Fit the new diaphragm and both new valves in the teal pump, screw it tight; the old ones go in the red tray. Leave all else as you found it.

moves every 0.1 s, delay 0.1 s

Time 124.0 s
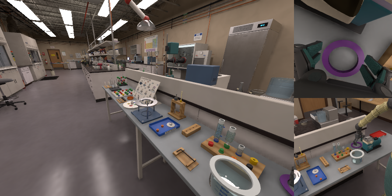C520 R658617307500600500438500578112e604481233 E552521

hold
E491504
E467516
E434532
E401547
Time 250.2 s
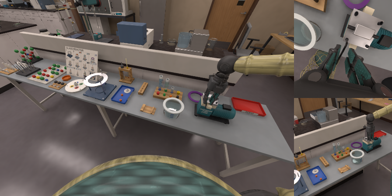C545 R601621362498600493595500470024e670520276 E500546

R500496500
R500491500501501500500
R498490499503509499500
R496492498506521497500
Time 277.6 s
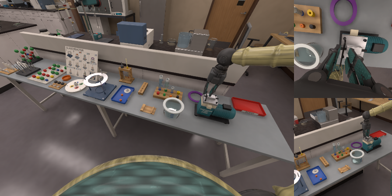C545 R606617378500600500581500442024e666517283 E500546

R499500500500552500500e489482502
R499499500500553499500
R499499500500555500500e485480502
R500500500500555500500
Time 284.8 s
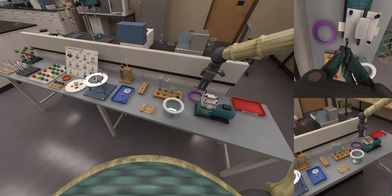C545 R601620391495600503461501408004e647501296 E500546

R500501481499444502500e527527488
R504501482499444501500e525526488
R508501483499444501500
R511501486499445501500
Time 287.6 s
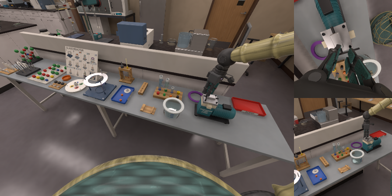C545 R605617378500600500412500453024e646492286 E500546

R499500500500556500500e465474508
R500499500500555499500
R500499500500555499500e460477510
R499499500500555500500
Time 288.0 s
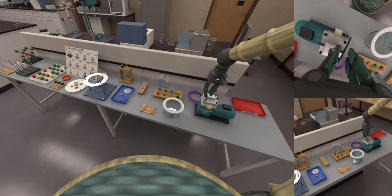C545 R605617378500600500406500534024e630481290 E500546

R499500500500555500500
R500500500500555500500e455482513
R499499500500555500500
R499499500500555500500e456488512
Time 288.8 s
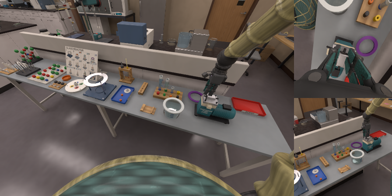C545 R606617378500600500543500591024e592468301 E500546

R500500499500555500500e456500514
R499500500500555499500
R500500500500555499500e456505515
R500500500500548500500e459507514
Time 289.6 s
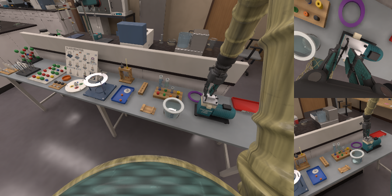C545 R605617378500600500596500471024e552473313 E500546

hold
hold
hold
hold
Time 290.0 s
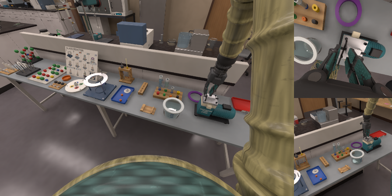C545 R605617378500600500593500464024e550474314 E500546

hold
hold
hold
R499503500500503500500
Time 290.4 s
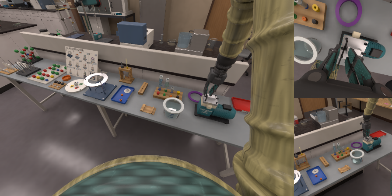C545 R605617378500600500593500464024e550474314 E500546

R499506500500504500500
R499508500500503500500
R499508500
R499506500
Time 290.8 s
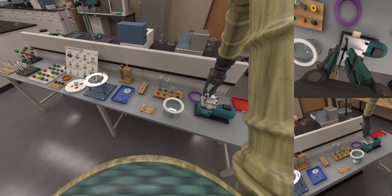C545 R605620378500600500592500460024e550475316 E500546

R500503500500500500476
hold
hold
hold
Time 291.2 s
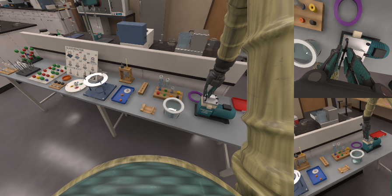C545 R605621378500600500592500460006e550476317 E500546

R501499500499496500500
R507499499496477500500
R515498499493456501500
R518499501495446501500
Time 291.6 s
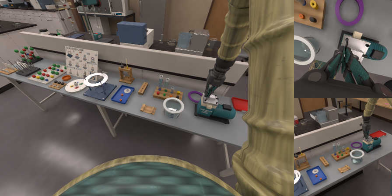C545 R607621378500600497596499473004e553476317 E500546

R518500504498444500500
R516500507500445500500
R514500510501445500500e546496488
R512501513501445500500e548498487
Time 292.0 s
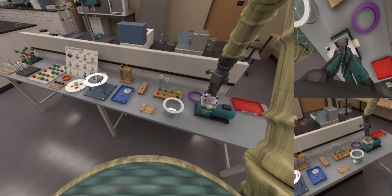C545 R614621379504600493585501552004e570474315 E500546

R509501515501445500500e548501488
R505501517501445501500
R502501518500445501500
R498501518501445501500
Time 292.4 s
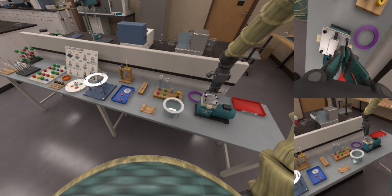C545 R619620386507600498519501598004e590474310 E500546

R494501517501445501500e547510489
R490501516501445501500e547513489
R487501514500445501500e547516489
R485501511500445501500e547519488
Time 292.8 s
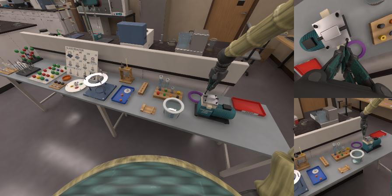C545 R617621393507600503440501580004e608478306 E500546

R483501508500445502500
R481501504500445502500
R481500500500445502500e542523489
R481500496501445501500e541525489
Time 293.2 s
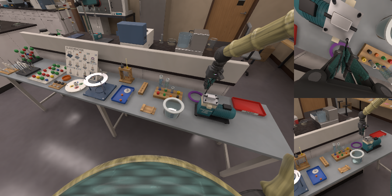C545 R609620397501600506400501499004e631489301 E500546

R482500494500448501500e537525490
R487500494500462501500e525519494
R493500495499478500500e514512496
R497499498e506505498
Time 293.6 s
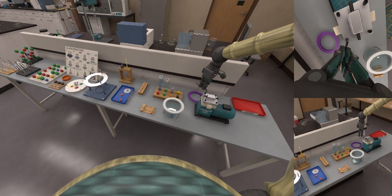C545 R603620395496600506420500441004e640496298 E500546

R499497500500501500500e500499499
R501494501500506501500e497495498
R501493501500507500500e496494498
R500495501500505500500e497496499
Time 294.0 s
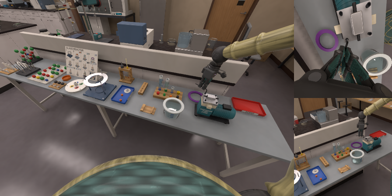C545 R603619395496600505422500438004e642496297 E500546

Re498498500
hold
hold
R497488499497504498500
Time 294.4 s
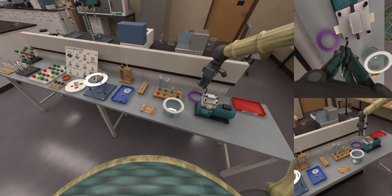C545 R604618395496600505419500441004e641495297 E500546

R492479498494509496500
R474482496495517496500e469478509
R457492494498524498500
R448497493500528500500
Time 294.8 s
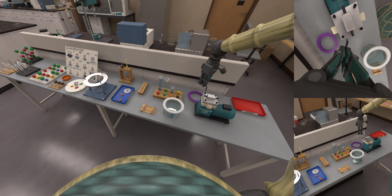C545 R599612394500600500412500453004e633489299 E500546

R446499492500528500500
R446499492500528500500e450479511
R446499493500528501500
R446500492500528501500
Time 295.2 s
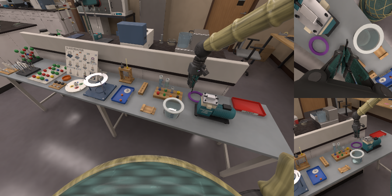C545 R576612391501600500400501493004e611479304 E500546

R446500492500529501500
R445499492500529500500
R446499493500528500500e445488503
R447499493500528501500
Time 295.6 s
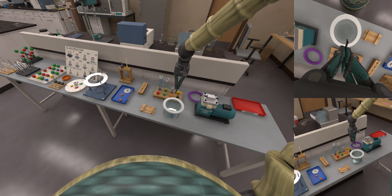C545 R550612387501600500409501541004e579470308 E500546

R447500493500528501500
R446501492500530500500
R445504492500532500500
R448510493500535500500e440503498
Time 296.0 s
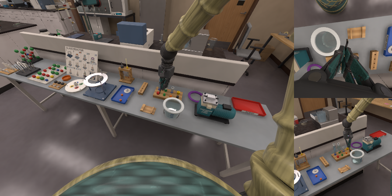C545 R529612384501600499431501572004e559468307 E500546

R452518494499538501500
R461530495495537500500
R470540495490533500500
R483548497488531501500
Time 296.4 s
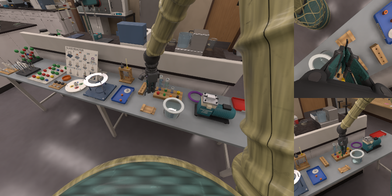C545 R509620382501600496478504597004e533472309 E500546

R495551499489529501500e499536540
R501548499491525501500e513534540
R501542499493520500500e511531533
R500535499495513500500e503526524
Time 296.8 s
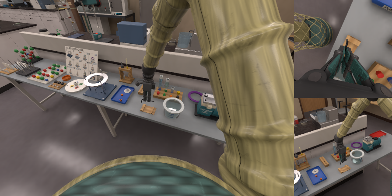C545 R504641381495598480520521596004e529487324 E500546

R499529500498506500500e499521517
R500523500500502500500
R501519499
R500513499
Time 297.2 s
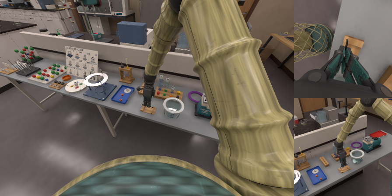C545 R504656381492597476532525591004e530498334 E500546

R500508500
R500503501
R500501500
hold
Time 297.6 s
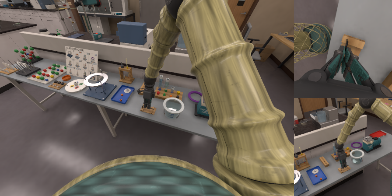C545 R505659381492597476532525591004e530500335 E500546

hold
R501502503
R502503506
R503505508502500499500
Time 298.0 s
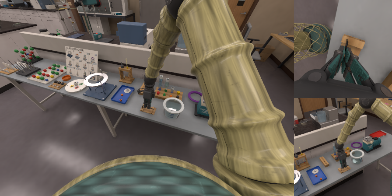C545 R505659381492597476532525591004e530500335 E500546

R503507509504500498500
R503509508507500496500
R502511506509501495500
R501511504510501495500
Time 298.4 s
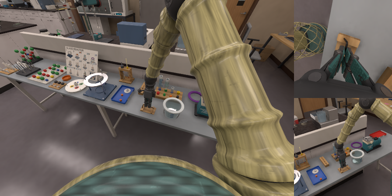C545 R506660385493598481532520593005e529501336 E500546

R501512503510500495500e483502495
R501511502509499496500e487502497
R501509501508500497500e488501497
R500509501506500499500
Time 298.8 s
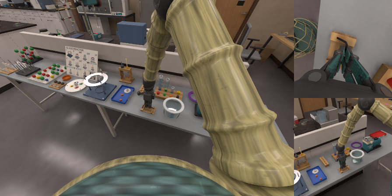C545 R507664387500600496534504594005e520501333 E500546

hold
hold
R500501501500500500500
hold
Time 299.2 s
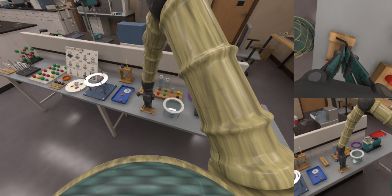C545 R506664387502600499534500594004e518501332 E500546

hold
hold
R500500500
hold
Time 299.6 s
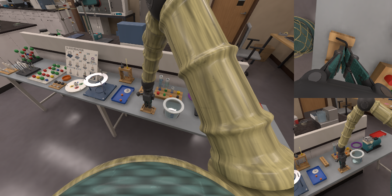C545 R507664387502600499534500594004e518500331 E500546

hold
hold
R500500500500500500512
hold
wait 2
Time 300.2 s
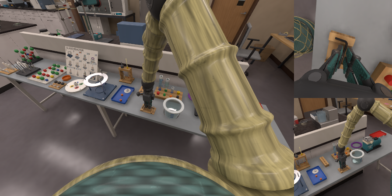C545 R507664387502600499534500594019e518500331 E500546

hold
hold
R500491499501499502518
R500481499
R501465500
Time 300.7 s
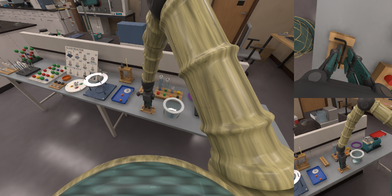C545 R507663386501600500534500594023e520499331 E500546

R500452500e513468477
R500445500e521465475
R503445499e519466473
R509446499e517468472
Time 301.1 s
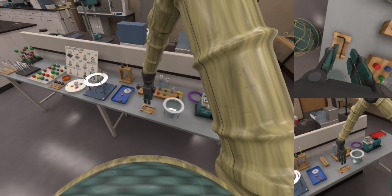C545 R507641386500600500534500594036e527482319 E500546

R515449499e519470473
R526455498e524473475
R537462496e529477479
R546472495e533481484
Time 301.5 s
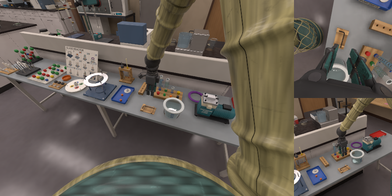C545 R514622386500600501534500594036e534473310 E500546

R551482495e534486489
R553492495e534491493
R554498494e534494496
R555499494e528496496
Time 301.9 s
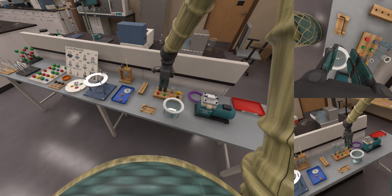C545 R538613383499600500534500594036e553466304 E500546

R555499494
R554500494
R555500495
R555501494
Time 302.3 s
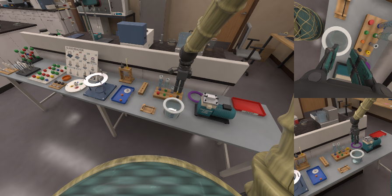C545 R559613381499600500533500594036e563464302 E500546

R555500494e534500495
R554499494e535501494
R554499494e533502494
R555500494e532503494
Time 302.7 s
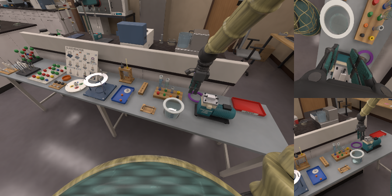C545 R583613379499600500534500594036e579464300 E500546

R554500495e532504494
R552500495e530505494
R548501495e527506495
R536506496500499499500e521507499
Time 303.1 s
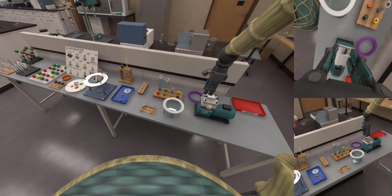C545 R606613376499600500533500594036e593466297 E500546

R524511497
R512513499
R503512500
R499507500
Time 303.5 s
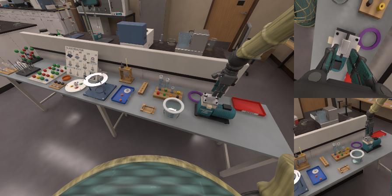C545 R618617375500600500533500595036e601469297 E500546

hold
hold
hold
hold
